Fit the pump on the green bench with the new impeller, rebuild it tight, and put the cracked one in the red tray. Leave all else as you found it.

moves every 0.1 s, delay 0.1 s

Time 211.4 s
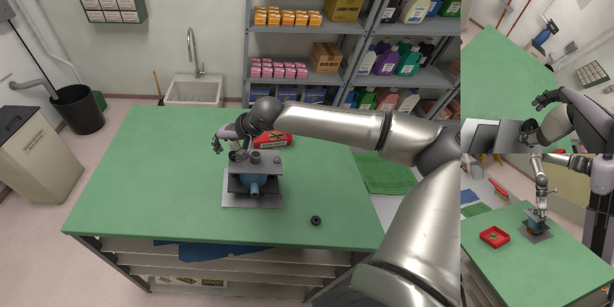C548 R495617351500600500420500560047t512506605i520566605m506565605r492534555e577562300 E478548

R488500514t503507500
R494500517t500508500
R501500518t498508499
R509500515t496507499
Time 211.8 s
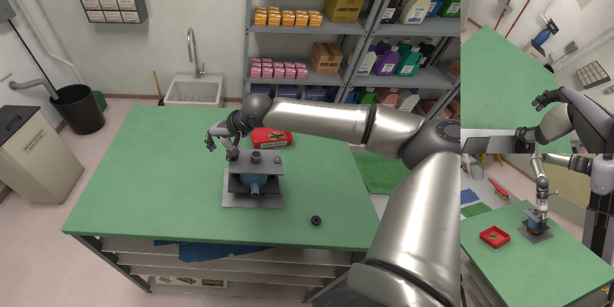C548 R492617355500600500420500560041t518512605i520566605m506565605r492534555e574561303 E478548

R515500511t494504499
R518500504t495501500
R516499498t496497501
R510499496t497496501
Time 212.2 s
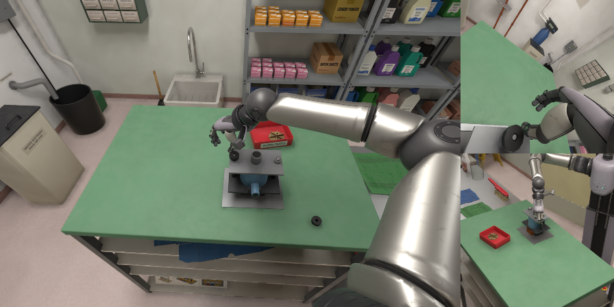C548 R497617358500600500420500560035t512518604i520566605m506565605r492534555e576562301 E478548

Rt499495501
Rt500495500
Rt501495500
hold
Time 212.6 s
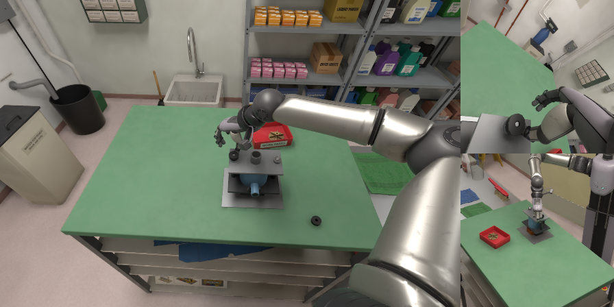C548 R499617358500600500420500560040t510513604i520566605m506565605r492534555e577562301 E478548

Rt502497500
R502499494
R505499489t502498500
R506499488t503499500
hold
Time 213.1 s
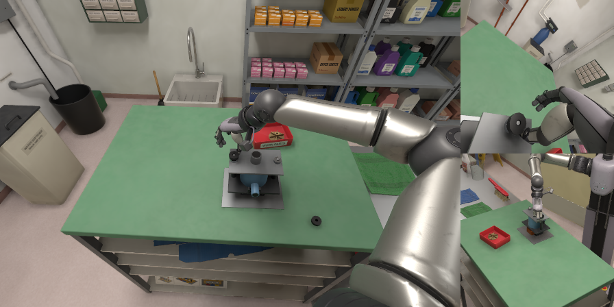C548 R500617356500600501420499560040t510513604i520566605m506565605r492534555e579563299 E478548

hold
Rt504499501
hold
hold
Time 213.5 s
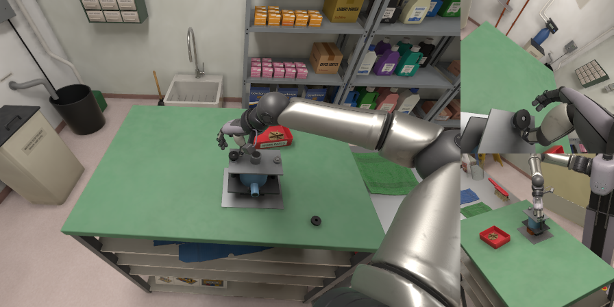C548 R500617355500600500420500560041t511512604i520566605m506565605r492534555e579563299 E478548

Rt504500500
R498499496
R496500491t505501500
R493500486
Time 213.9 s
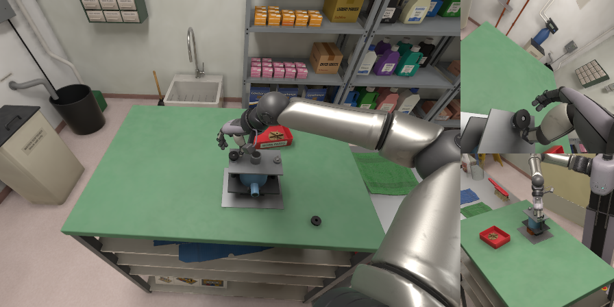C548 R500617355500600500420500560042t512511605i520566605m506565605r492534555e579563298 E478548

R489500484
R484500487t505503500
R480500494t505505500
R480500502
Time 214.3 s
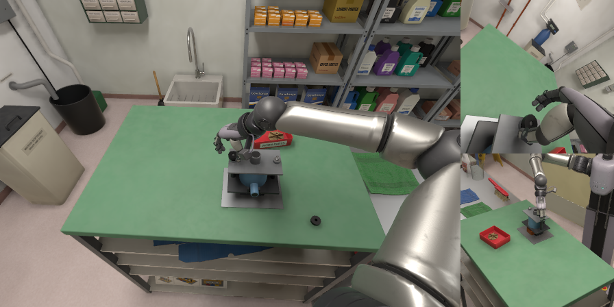C548 R497617351500600501420500560044t514509605i520566605m506565605r492534555e578562300 E478548

R483500509t501506500
R489499514t497502500
R496499516t496500500
R502499516e496505504
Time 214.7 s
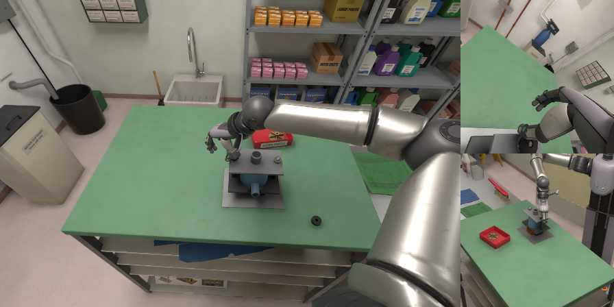C548 R492617354500600500420500560039t516514605i520566605m506565605r492534555e574560303 E478548

R509500515t496498500
R515500511t495498499
R519500505t494497499
R519500497t495495500
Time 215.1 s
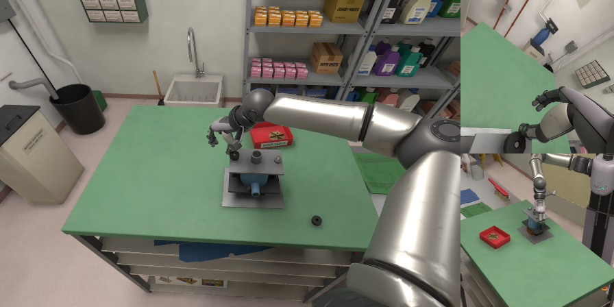C548 R495617358500600500420500560036t514517604i520566605m506565605r492534555e575562302 E478548

R516500489t496494500
R511500483t499493500
R504499481t500496500
R497500481t502497501
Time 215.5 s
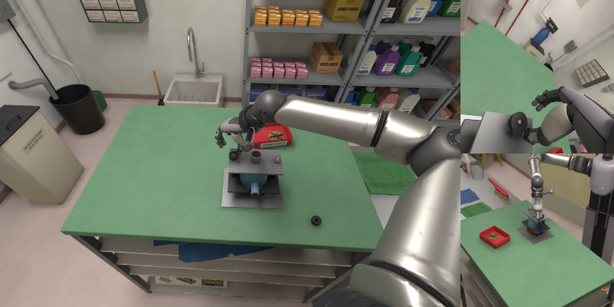C548 R500617356500600501420499560040t508513604i520566605m506565605r492534555e579563299 E478548

R490500483t503498501
R485499487t505499501
R481499494t506501500
R480499502t507504500
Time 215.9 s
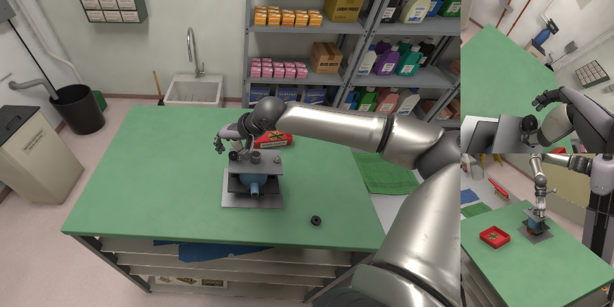C548 R497617351500600500420500560046t509507605i520566605m506565605r492534555e578562299 E478548

R482499509t505506500
R487499514t503508500
R494500517t500509500
R502500518
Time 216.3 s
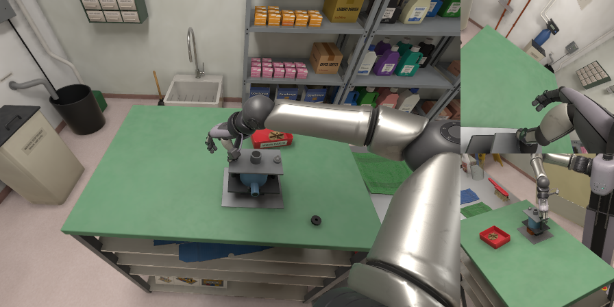C548 R492617354500600500420500560043t517510605i520566605m506565605r492534555e574560303 E478548

R509500516t496506500
R515500511
R518500504t496500500
R518500496t497497500
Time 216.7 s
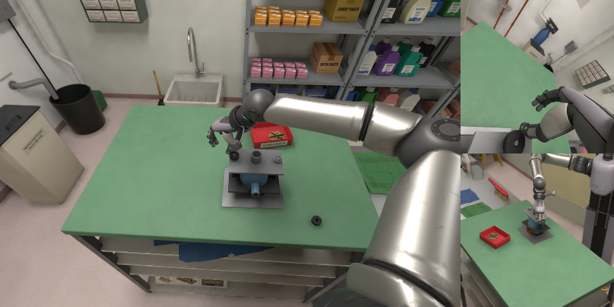C548 R495617358500600500420500560035t514518605i520566605m506565605r492534555e575561302 E478548

R515500489t498495500
R511500484t500493500
R504499481t501494500
R499499481
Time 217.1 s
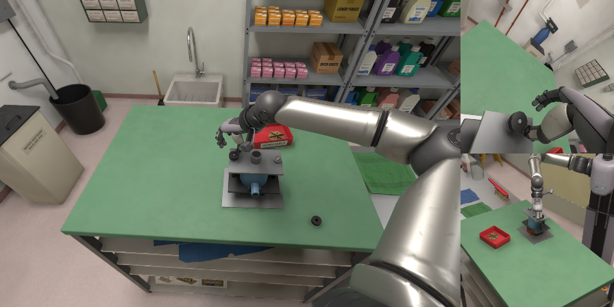C548 R500617356500600501420500560037t510516604i520566605m506565605r492534555e579563298 E478548

R496499486t504496500
Rt505498500
Rt505499500
Rt504501500
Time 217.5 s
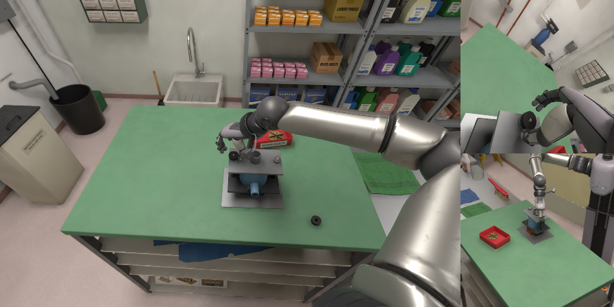C548 R500617352500600501420500560043t511510604i520566605m506565605r492534555e580563298 E478548

R499499499t503502500
Rt502503501
R495499496t501504501e500504501
R488499493e496501504
R482500494t500504500
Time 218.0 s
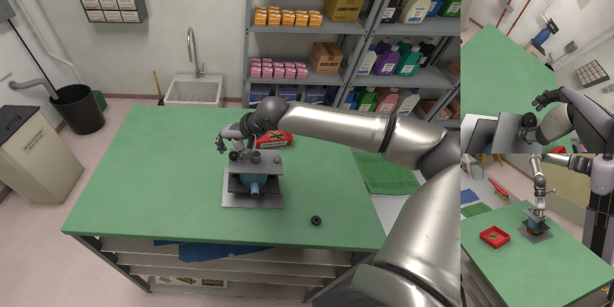C548 R499617351500600501420500560043t514510605i520566605m506565605r492534555e580563298 E478548

R479499499
R480499505t500505499
R484499512t500506499
R491500517t499505499
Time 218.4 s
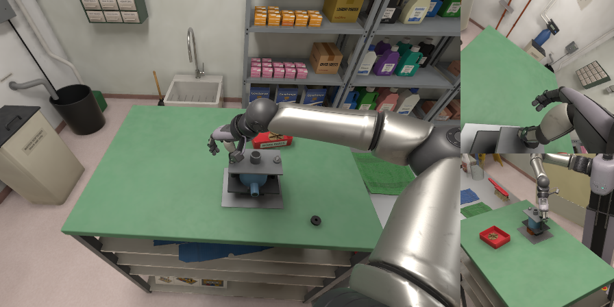C548 R493617351500600501420500560040t514513605i520566605m506565605r492534555e575561302 E478548

R499500519t499500500
R506499517t498498500
R512499513
R517499507t498497500
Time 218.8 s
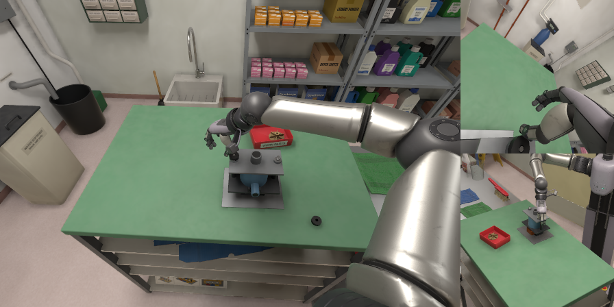C548 R493617357500600500420500560038t514515604i520566605m506565605r492534555e573561303 E478548

R519500500
R519500492t498495501
R515499485
R511500478t501494501
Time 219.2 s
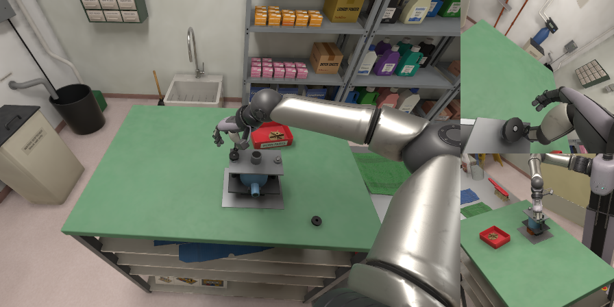C548 R499618358500600500420500560038t511515604i520566605m506565605r492534555e578563300 E478548

R507500474
R505501478
R502499487t501501500
Rt501502500
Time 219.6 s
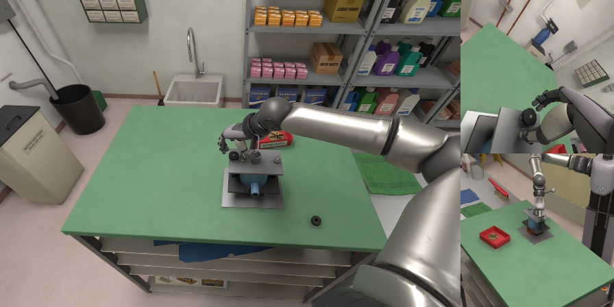C548 R502618351500600501420499560043t512510605i520566605m506565605r492534555e583564296 E478548

hold
hold
Rt500505500i500495500m500495500
R499500499
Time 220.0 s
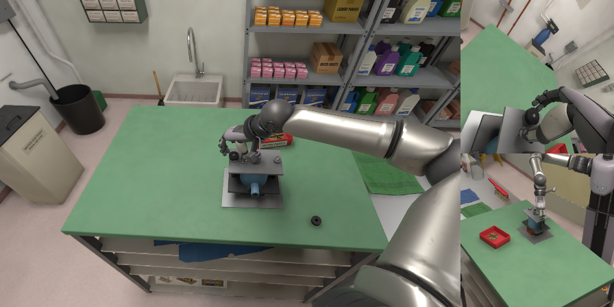C548 R502618350500600500420500560041t513512605i520566605m506565605r492534555e583564296 E478548

Rt500506499i500495500m500495500
Rt500506499i500495500m500495500
Ri500495500m500495500
Rt500504500i500494500m500495500
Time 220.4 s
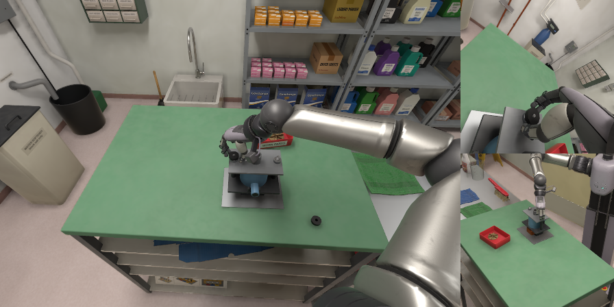C548 R502618350500600501420500560027t513519604i520559605m506558605r492534555e583564296 E478548

Rt500503500i500494500m500495500
Rt500498500i500496500m499500500
Rt500506499i499497499m499496499
Rt501515496i499494498m499493497r500500498
Rt501517495i499493497m500492496
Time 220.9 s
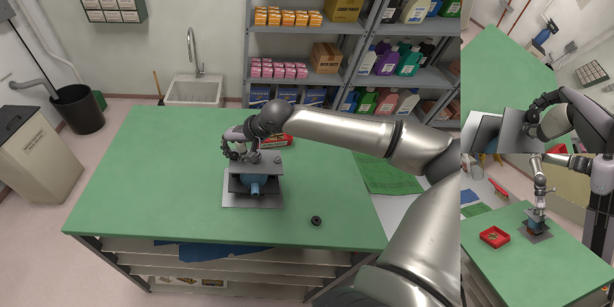C548 R502618350500600500420500560021t513522604i520554605m505555605r492534554e583564296 E478548

Rt501514496m500493497r500500497
Rt501514496i499492498m500491497
Rr500500498
Rr500500498
hold
Rt500514496r500500498
hold
R500499499500501500500r500501498
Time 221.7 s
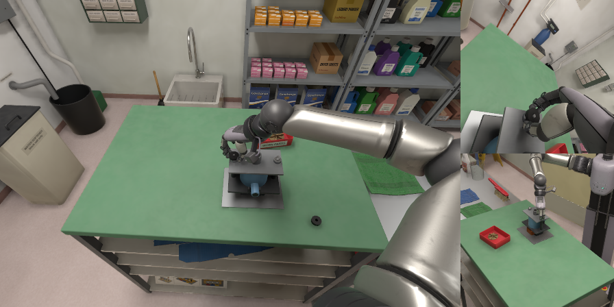C548 R502618350500600501420500560020t513522604i521554605m505555605r492534550e583564296 E478548

R500499499500515500500
R500499499499533500500e497498502
R500499499500549500500t501516495i498491497r500501499
R500499499500556500500t502518495i498490497m500489496
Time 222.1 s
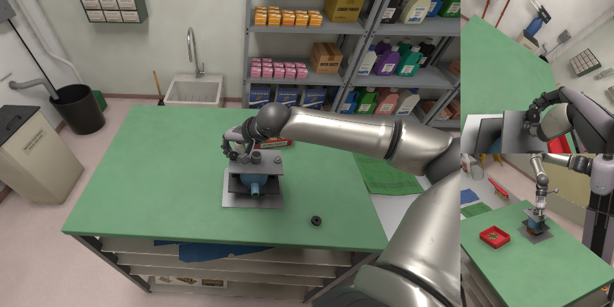C548 R502618350500600499447501585020t512523604i521554605m505556606r492535548e582563297 E478548

R500499499501559500500t502520494m499488495
R500499499501560500500i498489497r500501499
R500499499501547500500t503520494
R500499499501528500500
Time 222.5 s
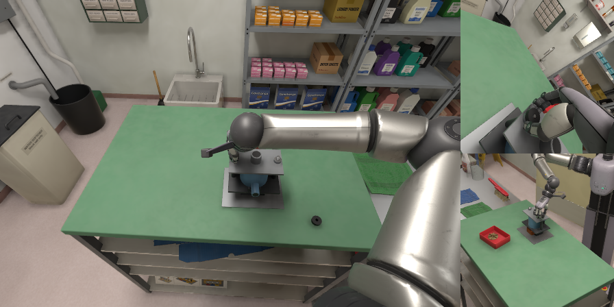C548 R502618350500600500502500600019t511523604i521553605m505556606r492536547e572557303 E478548

hold
hold
hold
R501499498499519499500t506521493e486499508
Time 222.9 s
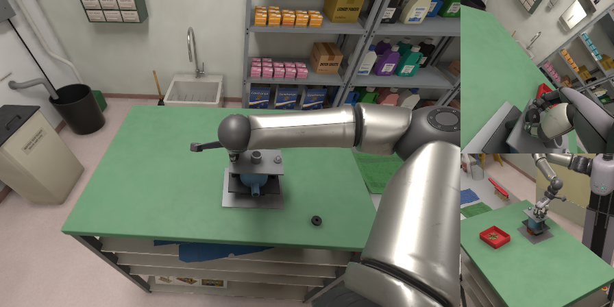C548 R502618350500600501512499599019t510522604i521553605m505556606r492537547e570556304 E478548

R501499498499535499500
R500499498500535499500
R500499498
hold
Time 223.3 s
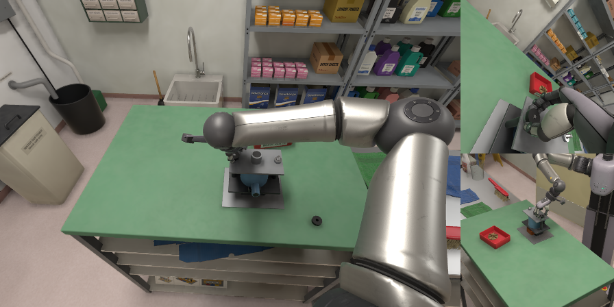C548 R502618350501600500544499590019t510523604i521553606m505556606r492537547e563555307 E478548

hold
hold
R501499498500515500500t508521493i497490496m500487495
R501499498500527500500
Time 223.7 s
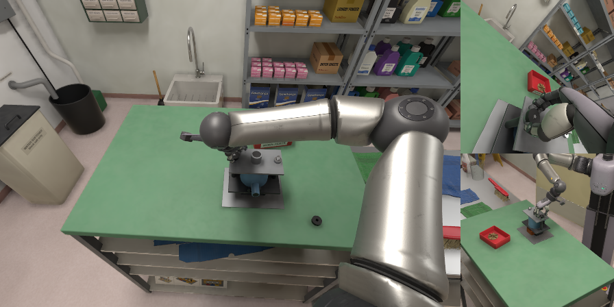C548 R502618350500600501548499588019t510522604i521553605m505556606r492537547e561555308 E478548

R500499498500526500500
R500499497499516500500
hold
Rt510521493
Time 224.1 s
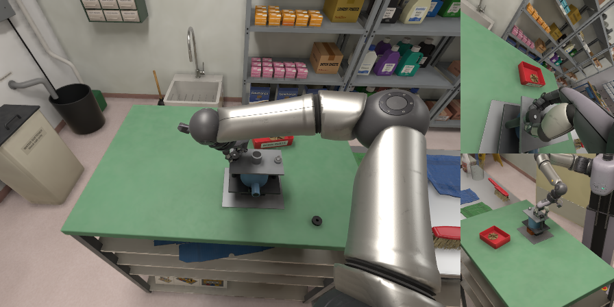C548 R502618350500600500566500575019t509522604i520553605m506556606r492537547e556554310 E478548

hold
R501499497500500500500
hold
hold
R500499497t505511498i499495499m499493498
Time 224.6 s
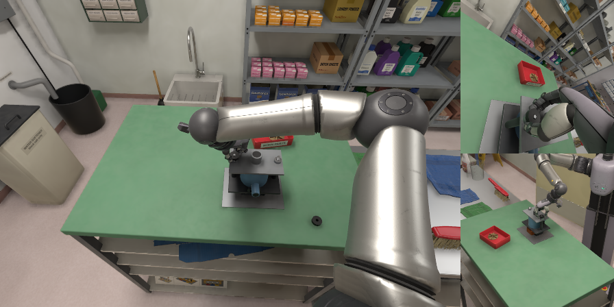C548 R502618350500600500566500575020t510522604i520553605m506556606r492537547e556554310 E478548

Rt499500500i500499500m500499500
Rt500499500i500501500m500501500
Rt501498500i500503500m500503500
Rt501497500i499504500m500503500
Rt502493500i500509500m500507499r500499502
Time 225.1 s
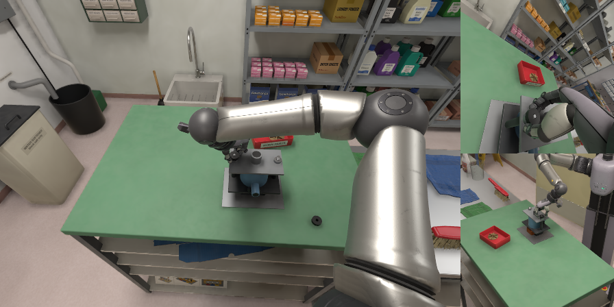C548 R502618350500600500567500575026t510520604i521556606m506559606r492537547e556554310 E478548

Rt502495500i499509499m499505499r500499504
Rr500499504
Ri499502500r500499505
Rt501500500r500499504
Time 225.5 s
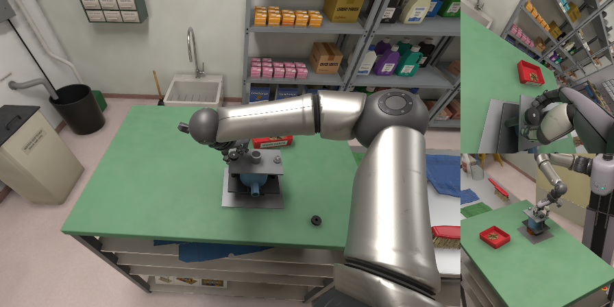C548 R502618350500600500567500575037t512515604i520565605m505564605r492535551e556554310 E478548

R499499499500488500500i500499500r500499504e512503497
R500499499500466500500i500499500
R500500499500446500500m500499500
R500499499500435500500e554514476
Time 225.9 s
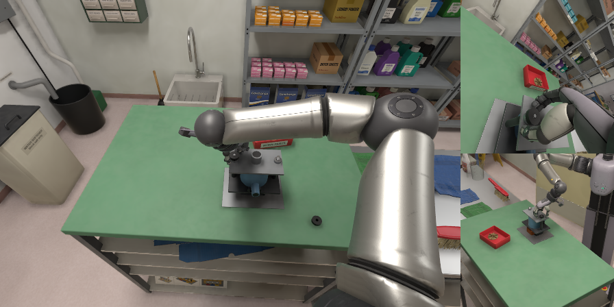C548 R502618350500600500541500591037t512515604i520564605m505564605r492534555e563555307 E478548

R500499498500431500500
R499499498501430500500
R499499499501432500500
R499499499501437501500
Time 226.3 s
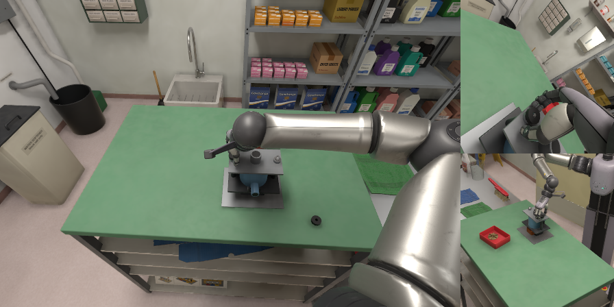C548 R502618350501600499462501593036t512515604i520564605m505563605r492534555e579561299 E478548

R499498500501444501500
R499498501502462501500
R499498501501480501500
R499499500501493500500
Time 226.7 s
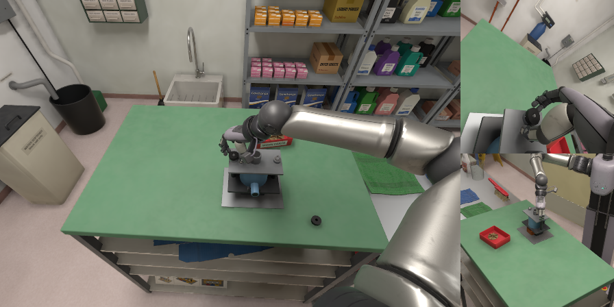C548 R502617350499600500422499562036t512515604i520564605m505563605r492534555e583564296 E478548

hold
hold
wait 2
Rt500504500i500496500m500496500
Rt500505500i500495500m500495500
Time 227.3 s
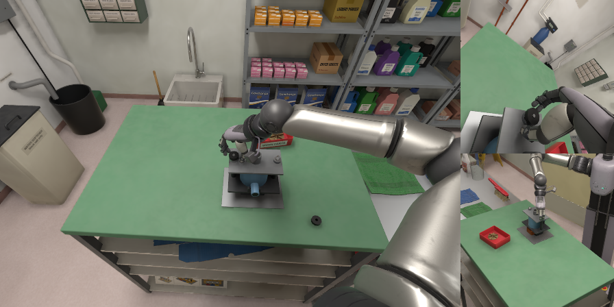C548 R502617350500600501421499561034t512516604i520563605m505562605r492534555e583564296 E478548

Ri500495500m500495500
Rt500504500i500495500m500495500
Rt500504500i500495500m500495500
Rt500504500i500495500m500497500
Ri500498499m500498499
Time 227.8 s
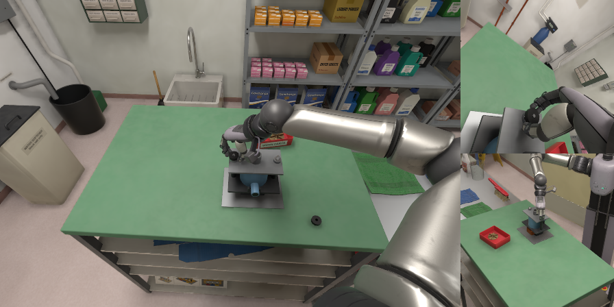C548 R502617350500600501421499561022t513521605i520556605m505556605r492534555e583564296 E478548

Rt501511497i499495498m500495497r500500498
Rt502519494i499492497m500491496
Rt502520493i499490497m500490496r500500497
Rt502520493i499489497m499489496
Rr500500498
Rr500500498
Rr500500498
hold
Rr500500498
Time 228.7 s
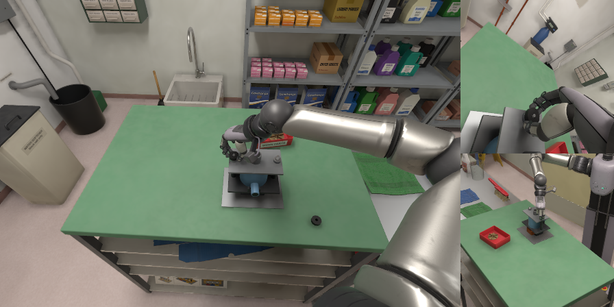C548 R502618350500600501421499561020t513523604i521555605m504555605r492534550e583564296 E478548

hold
R499499499500510500500
R499499499499527500500r500501498e499498501
R499499499499544500500
R499499499500557500500
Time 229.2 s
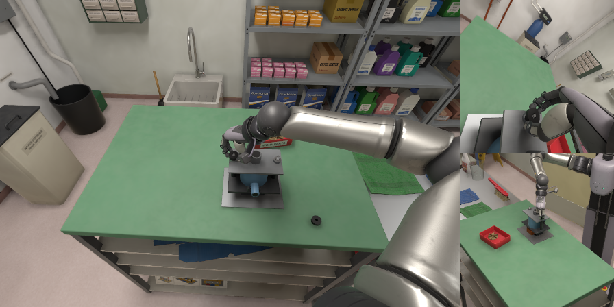C548 R502618350500600500438500578019t509523604i521555605m505555605r492535547e582563297 E478548

R500499499501561500500
R500499500501546500500t509519494i497490497m500489496r499501500
R501498500501526500500t513518495
Rt515519495i497493498
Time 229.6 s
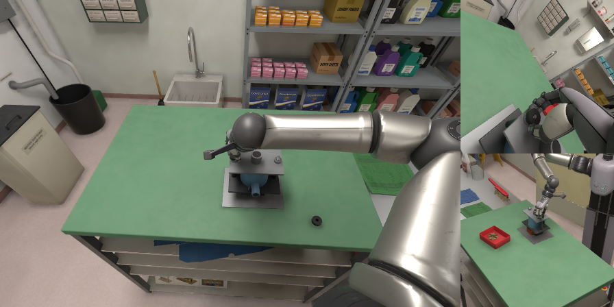C548 R502618350500600500488500599018t503524603i521552605m505556605r491536547e576558301 E478548

Rt517520494
R501499499
hold
Rt518520493i498491497m499488495
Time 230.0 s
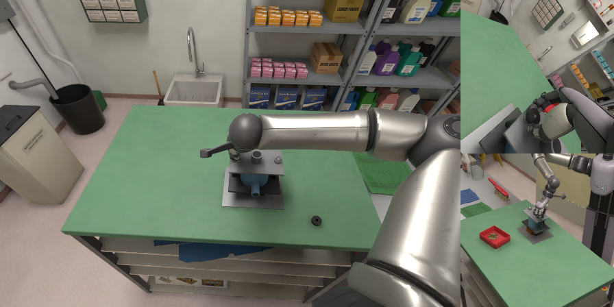C548 R502618350500600501490499599018t505524603i520553605m506556605r491536547e575558301 E478548

hold
Rt510510498i499495499m499494498
Rt499500500i499500500m500500501
Rt499499500i499501500m500501500
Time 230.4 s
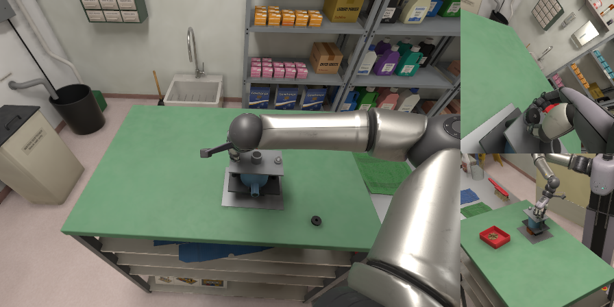C548 R502618350500600500490500599020t504524603i521554605m505557606r491536547e575558301 E478548

Rt500497500i499503500m500502500
R500499498500501500500t501496500i500504500m500503499
Rt503491501i500508500m500507500r500499502e502504500
R499499499t505493501i500508500m500507500r500499504
